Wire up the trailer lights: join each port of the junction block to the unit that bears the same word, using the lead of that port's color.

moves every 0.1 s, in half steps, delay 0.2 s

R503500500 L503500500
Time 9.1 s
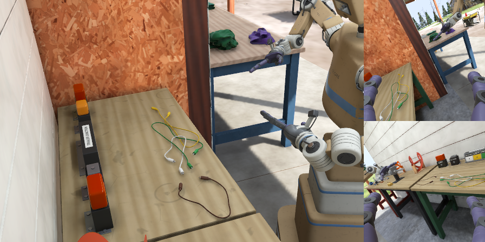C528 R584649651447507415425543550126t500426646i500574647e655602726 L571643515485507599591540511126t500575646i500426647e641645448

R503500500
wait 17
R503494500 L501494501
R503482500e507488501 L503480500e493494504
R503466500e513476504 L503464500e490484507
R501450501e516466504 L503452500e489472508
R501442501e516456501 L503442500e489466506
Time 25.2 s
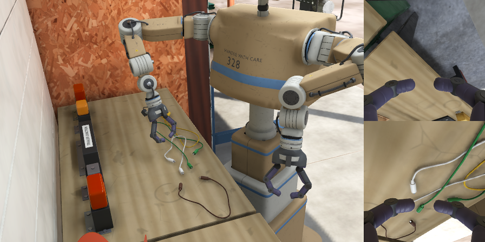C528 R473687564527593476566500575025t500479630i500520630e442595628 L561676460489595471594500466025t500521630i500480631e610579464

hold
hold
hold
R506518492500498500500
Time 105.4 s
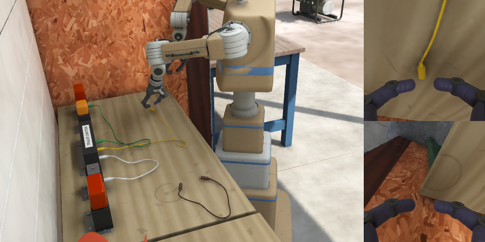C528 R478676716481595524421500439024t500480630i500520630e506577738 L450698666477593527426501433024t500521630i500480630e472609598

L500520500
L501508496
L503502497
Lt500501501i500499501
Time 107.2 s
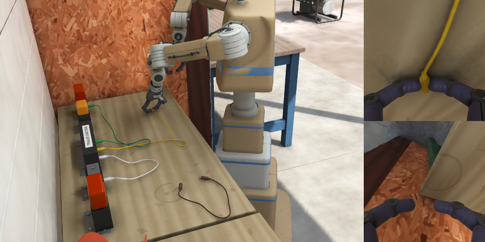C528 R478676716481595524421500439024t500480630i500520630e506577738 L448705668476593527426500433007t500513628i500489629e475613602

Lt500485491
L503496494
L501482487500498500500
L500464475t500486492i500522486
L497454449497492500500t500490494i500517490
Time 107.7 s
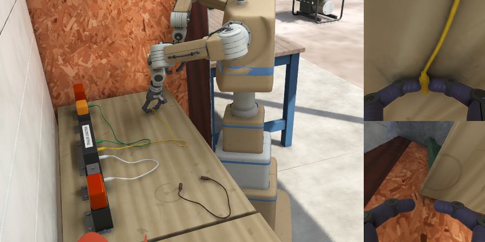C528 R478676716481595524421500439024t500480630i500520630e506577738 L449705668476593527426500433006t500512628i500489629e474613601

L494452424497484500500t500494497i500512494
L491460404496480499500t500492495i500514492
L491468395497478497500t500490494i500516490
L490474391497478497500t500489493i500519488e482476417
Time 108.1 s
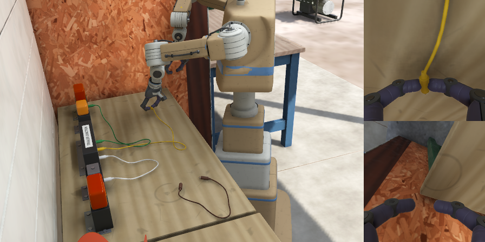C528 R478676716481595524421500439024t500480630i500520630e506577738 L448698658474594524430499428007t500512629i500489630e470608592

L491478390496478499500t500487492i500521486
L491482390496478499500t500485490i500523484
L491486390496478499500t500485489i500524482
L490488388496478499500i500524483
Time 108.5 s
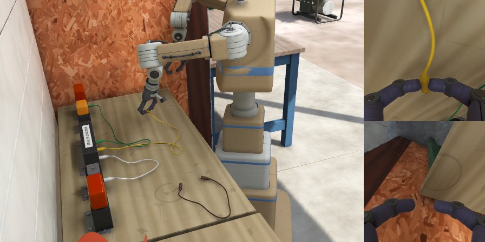C528 R478676716481595524421500439024t500480630i500520630e506577738 L445692637472594518442498419007t500512629i500489630e466603575

L490490388496478499500t500486491i500522485
L491492390497478500500t500490493i500517489e514486421
L491492393496478501500t500493496i500512493
L490492391496478501500t500494496i500511494
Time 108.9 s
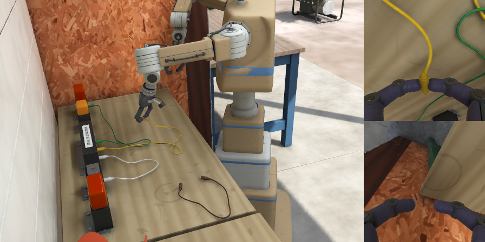C528 R478676716481595524421500439024t500480630i500520630e506577738 L443690614470595512455497411006t500512629i500489630e466601557

L490494391496478501500
L491496390497478503500
L491496393497478503500
L491496393497478503500
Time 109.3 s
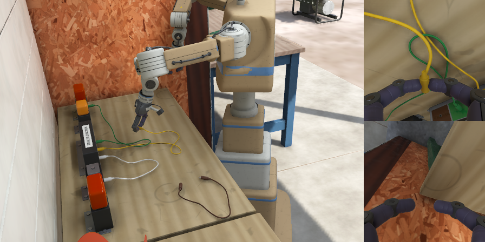C528 R478676716481595524421500439024t500480630i500520630e506577738 L440689592468595505470495405007t500513629i500489630e471599540

L490496394497478503500
L493496402497480503500e538492448
L493496411497482503500
L494496429497486503500
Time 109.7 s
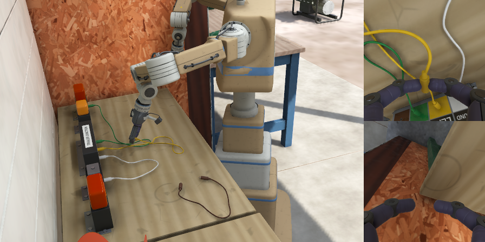C528 R478675716481595524421500439024t500480630i500520630e506577738 L438689569466594499485493401007t500513629i500489630e480599525

L497498449499490501500
L500496475499494501500
hold
L503496500
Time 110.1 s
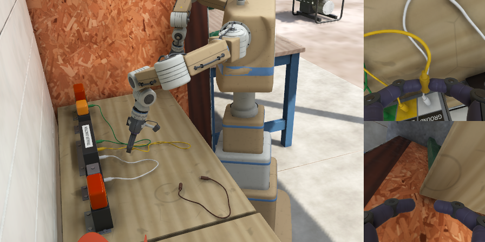C528 R478675716481595524421500439024t500480630i500520630e506577738 L436689554465594494495492400007t500513629i500489630e488598517

hold
hold
B502503509
B506508525
B510514543
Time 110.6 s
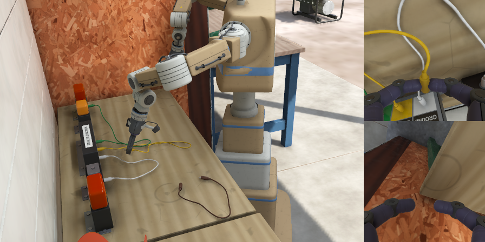C528 R478675716481595524421500439024t500480630i500520630e506577738 L436689552465593494496492400007t500513629i500489630e488598517

B513518557
B515522567
B516523570
B515522566
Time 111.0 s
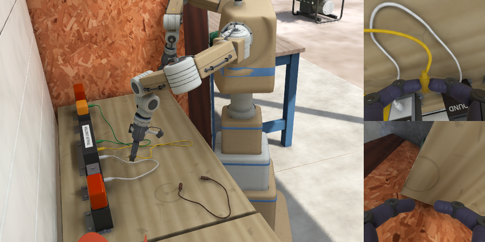C528 R465676703479595522428500431024t500480630i500520630e491577728 L441689536466593490507491401007t500513629i500489630e497598506

B513518556
B510514544
B506508526
hold
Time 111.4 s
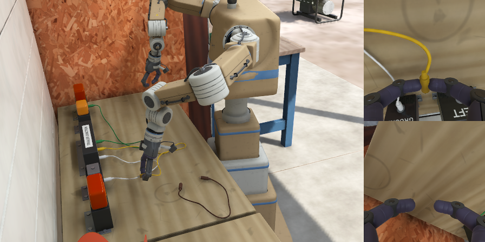C528 R447675677475595518442501419024t500480630i500520630e468577706 L455689508468593484525492404007t500513629i500489630e515598489

hold
hold
hold
hold
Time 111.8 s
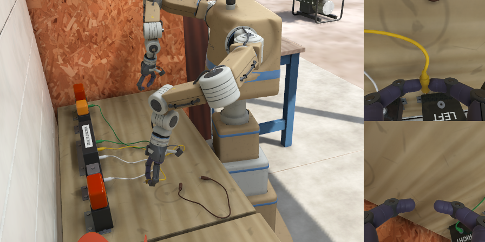C528 R444675670474595517446500416024t500480630i500520630e463577701 L459689502469593482529492405007t500513629i500489630e519598486

hold
hold
hold
L484498482
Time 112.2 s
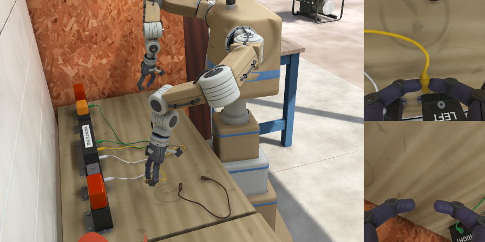C528 R444675670474595517446500416024t500480630i500520630e463577700 L459689502469593482529492405007t500513629i500489630e519598486

L467504459
L450512442
L441516435t500492496i500512493
L439522442t500491494i500515491
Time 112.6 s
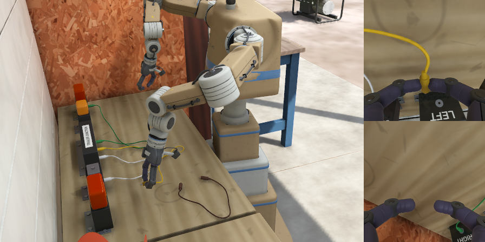C528 R444675670474595517446500416024t500480630i500520630e463577701 L455689498469594482529492405007t500513629i500489630e519598486

L445524456t500489493i500517489
L458524475t500487492i500519487
L470518487t500486491i500522485
L486510494t500485490i500524483
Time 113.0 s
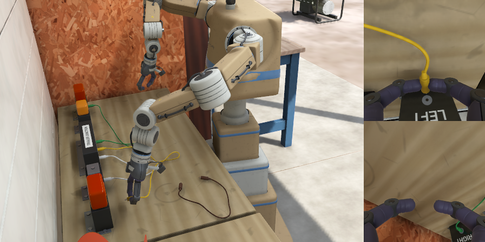C528 R444675670474595517446500416024t500480630i500520630e463577701 L443695486470594483529492405007t500513629i500489630e512601490

Lt500488492i500520487
Lt500491495i500514492
Lt500494496i500511494
hold
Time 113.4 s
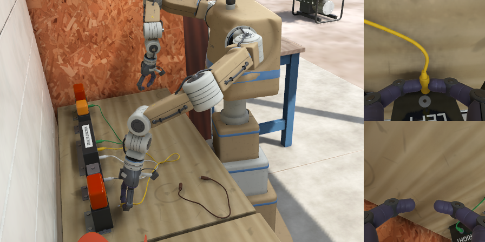C528 R444676670474595517446500416024t500480630i500520630e463577701 L439698484469594482529492405006t500512629i500490630e508604492

Lt500493496
L501496504
L503496506
hold
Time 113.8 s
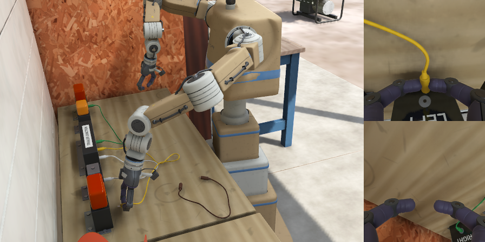C528 R444675670474595517446500416024t500480630i500520630e463577701 L439698484469593482529492405007t500513629i500490630e508604492

L503496503
hold
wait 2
L492496500501502499500
L482496499501504496500
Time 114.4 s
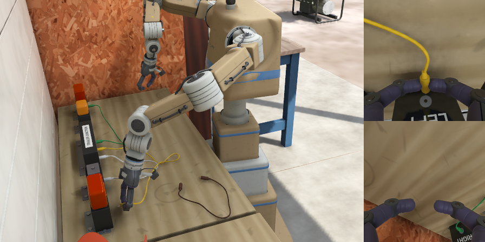C528 R444675670474595517446500416024t500480630i500520630e463577701 L439698484469593482529492405007t500513629i500490630e508604492

L477496497501504496500
L480496497500504497500
L484496496
L489496497
